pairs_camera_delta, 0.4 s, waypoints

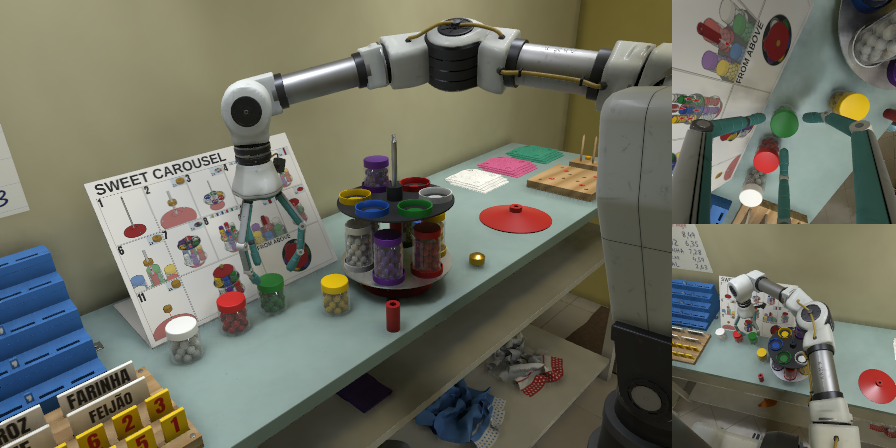R -123 80 917, 6 91 41, 61 29 -73, 65, tips 0 -38 199, 33 20 199, -34 20 199. Base. Camera 527, -6 -91 -41

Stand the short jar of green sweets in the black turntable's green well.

position x=+2 y=+19 z=+8 rotation rx=+0.1 ry=-0.3 rz=-0.6 grip=-9 thumb thumb_x=+0 thumb_y=+4 thumb_z=+0 index index_x=-4 index_y=-3 index_z=+0 middle middle_x=+4 middle_y=-2 middle_z=+0 | base forward=+0 left=+0 turn_left=+0.0
